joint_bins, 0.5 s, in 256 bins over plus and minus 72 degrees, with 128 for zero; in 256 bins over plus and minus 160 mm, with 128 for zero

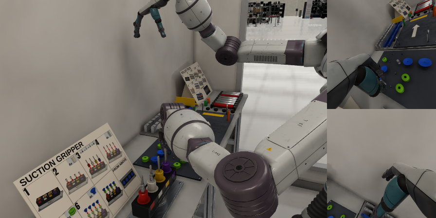R joints 97 11 -34 76 33 -111 31, 836 -54 582, 0 0 -100, 100 0 0, 119, tips 21 -14 152, 30 130 154, 6 130 155. L joints 66 51 -64 108 62 -56 10, 670 150 99, 0 0 -100, -73 68 0, 4, tips 22 -45 152, 34 -71 155, 9 -67 154. Torso joints 542. Base. Camera 262 1032 670, 40 -84 -36, -91 -42 -4

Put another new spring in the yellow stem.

128 128 128 128 128 128 128 255 128 128 128 128 128 128 128 128 128 132 143 137 143 123 113 160 0 128 126 127 128 130 127 128 130 128 128 128 128 128
